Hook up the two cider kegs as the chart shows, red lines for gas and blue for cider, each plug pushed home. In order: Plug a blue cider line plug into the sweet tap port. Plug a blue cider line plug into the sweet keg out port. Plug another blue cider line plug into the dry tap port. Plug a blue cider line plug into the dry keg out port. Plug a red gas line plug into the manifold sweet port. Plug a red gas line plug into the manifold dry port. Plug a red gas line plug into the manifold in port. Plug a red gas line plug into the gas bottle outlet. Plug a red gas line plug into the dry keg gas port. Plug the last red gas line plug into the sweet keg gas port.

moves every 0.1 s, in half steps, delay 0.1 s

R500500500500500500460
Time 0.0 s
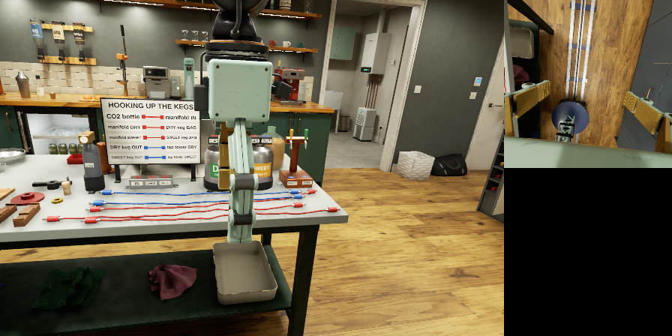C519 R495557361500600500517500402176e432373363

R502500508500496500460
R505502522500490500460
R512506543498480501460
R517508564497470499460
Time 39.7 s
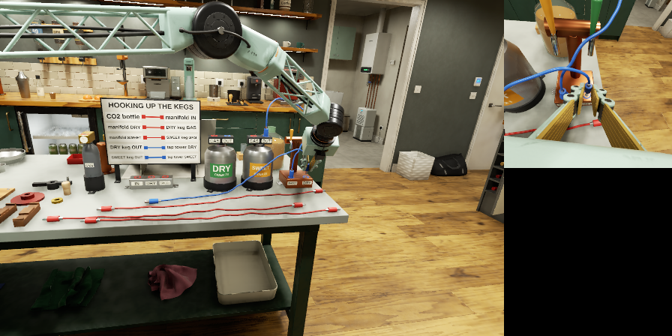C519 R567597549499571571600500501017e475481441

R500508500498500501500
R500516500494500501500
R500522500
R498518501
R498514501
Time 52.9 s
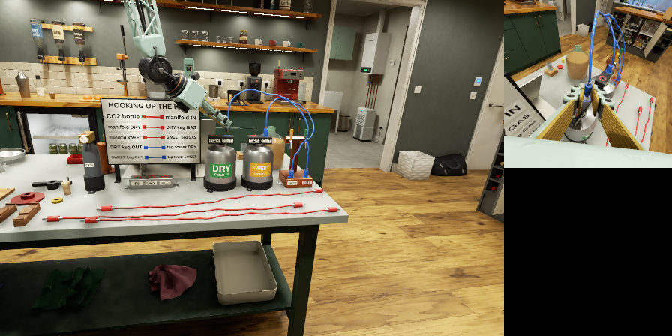C519 R475553543562558553565500424017e401392467

R501510502503500494500
R501520502508500489500
R499524503509500491500
R500518500
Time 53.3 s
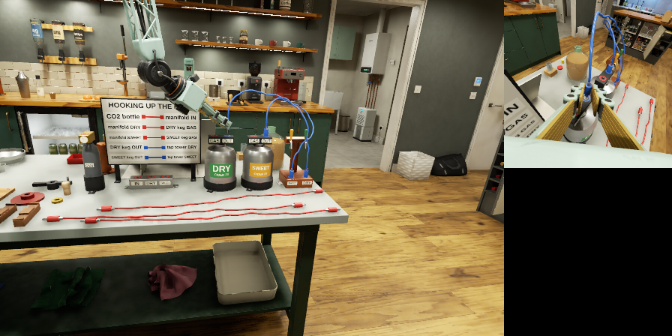C519 R475556543564554555565500424017e403397471

R500512500
R500512500
hold
hold
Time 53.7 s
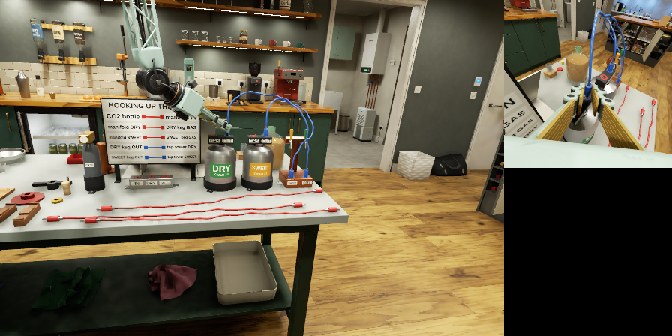C519 R475558543565552556565500424017e404399473

hold
hold
R503510501
R503518501
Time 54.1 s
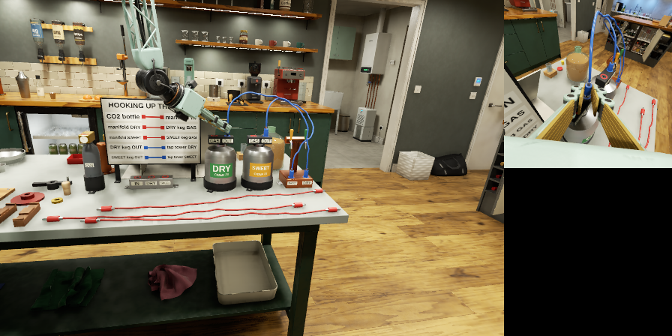C519 R475558543565552556565500424017e404400473

R503522501
R500522500
R500524500
R500526500
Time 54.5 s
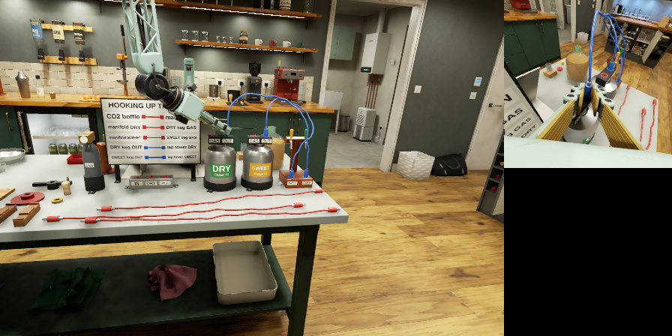C519 R475561543565551556565500424018e405403475

R502520499
hold
hold
R500510500
R500502500496500505513
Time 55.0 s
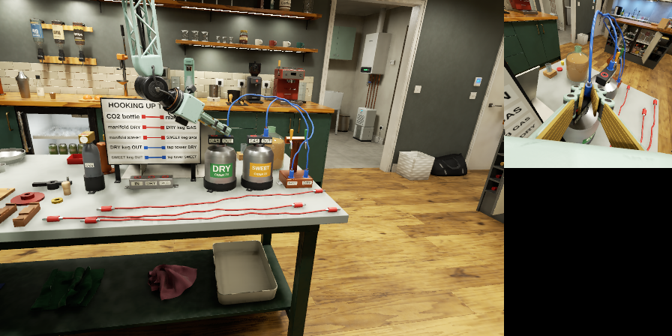C519 R475561543566550557565500424017e405403475

R499500498
hold
hold
R499498498
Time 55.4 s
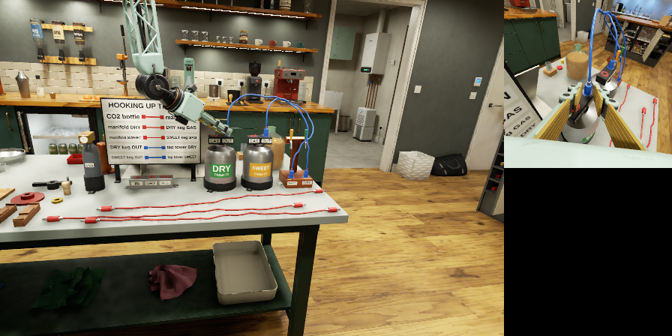C519 R475561543565552556565500424031e405402474

R491488491
R475478480
R449472457495502507500
R428478439489502517500
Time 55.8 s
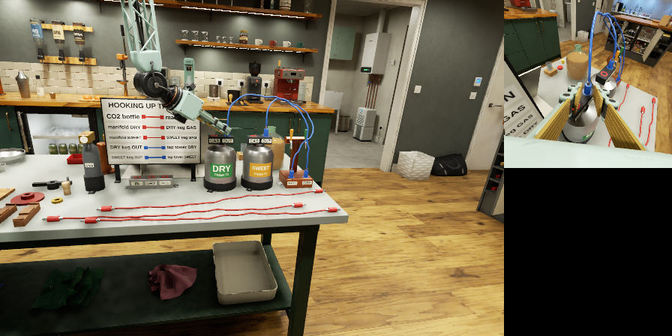C519 R471558540564553556565500424031e402397472

R416490430485504527500
R416508430481504531500
R419524435478506535500
R421528436479506537500
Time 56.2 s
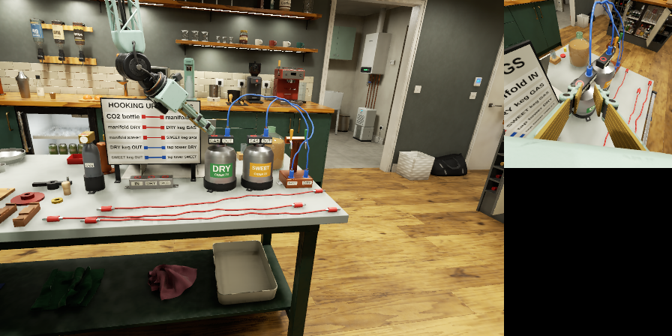C519 R455557526555568548563504422031e393384463

R423532440479506537500
R429532441477506538500
R431534445477508538500
R433534445478508539500
